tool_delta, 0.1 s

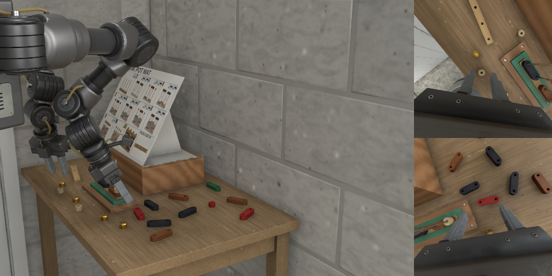R -230 521 1334, 43 88 18, 39 0 -92, 72. L -461 514 1517, 10 94 33, 95 0 -30, 34. Camera 589, 0 26 96, 100 1 0

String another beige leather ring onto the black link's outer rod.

R540528525492500514507 L496501513500513500500
